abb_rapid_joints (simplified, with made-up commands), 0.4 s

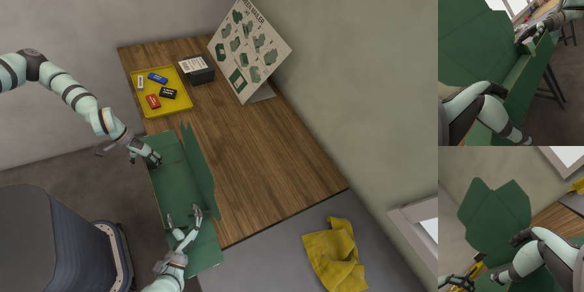R joints 15 11 -6 86 118 -48 7, 508 -77 851, 3 100 0, 100 -3 9, 62, tips 18 4 105, 18 78 106, 6 79 105. L joints 44 59 -56 118 56 -57 60, 453 135 815, -2 -14 -99, -87 50 -5, 76, tips 12 5 104, 18 -84 105, 3 -83 105. Torso joints 228. Base. Camera 446 -250 1557, 32 42 -85, 90 -41 14
T_ROB_R: MoveAbsJ [15.1,11.4,-6.0,86.3,118.1,-48.4,6.8], v10, fine, tool0;
T_ROB_R: g_MoveTo 61.6;
T_ROB_R: Set_thumb [17.6,4.1,104.9];
T_ROB_R: Set_index [17.8,77.6,105.9];
T_ROB_R: Set_middle [6.0,79.1,105.0];
T_ROB_L: MoveAbsJ [43.9,59.0,-55.6,118.1,55.9,-57.4,59.8], v10, fine, tool0;
T_ROB_L: g_MoveTo 75.6;
T_ROB_L: Set_thumb [12.4,4.9,104.2];
T_ROB_L: Set_index [17.5,-83.5,105.1];
T_ROB_L: Set_middle [3.2,-83.2,105.3];
Set_torso [228.4];
Set_base [0.0,0.0,0.0];

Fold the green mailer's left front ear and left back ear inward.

T_ROB_R: MoveAbsJ [15.1,10.7,-5.6,85.0,119.3,-49.2,5.6], v20, fine, tool0;
T_ROB_R: g_MoveTo 65.8;
T_ROB_R: Set_thumb [12.6,0.8,104.1];
T_ROB_R: Set_index [17.8,77.8,105.8];
T_ROB_R: Set_middle [3.0,79.1,105.0];
T_ROB_L: MoveAbsJ [45.8,58.7,-56.3,115.0,58.7,-55.1,55.6], v40, fine, tool0;
T_ROB_L: g_MoveTo 75.7;
T_ROB_L: Set_thumb [12.8,4.2,104.5];
T_ROB_L: Set_index [17.5,-83.7,105.0];
T_ROB_L: Set_middle [3.2,-83.8,105.3];
Set_base [0.1,0.0,0.0];
